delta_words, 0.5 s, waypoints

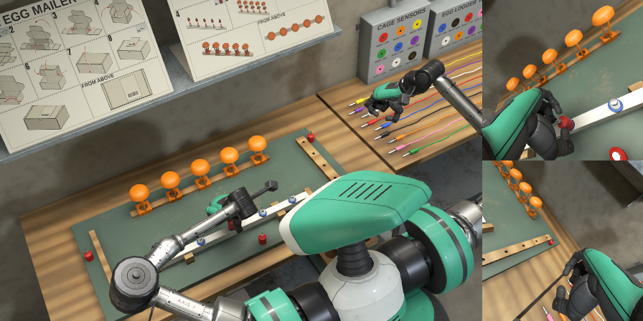R 307 1122 1236, -1 100 0, -80 -1 60, 10, tips 17 30 106, 18 65 108, 6 44 74, -10 40 66, -21 39 60. L -136 1234 975, 0 100 1, 58 1 -81, 15, tips 17 -25 107, 17 -68 108, 7 -43 74, -10 -40 66, -22 -40 59. Base. Camera 1306, -6 71 70, 100 9 0

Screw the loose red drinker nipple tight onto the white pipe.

R right 1 open 1t500500500i501499500m500500500r500500499l500500500 L right 5 near 3 ccw 66 close 1t500500500i500500500m500500500r500501500l500500500 B500500500
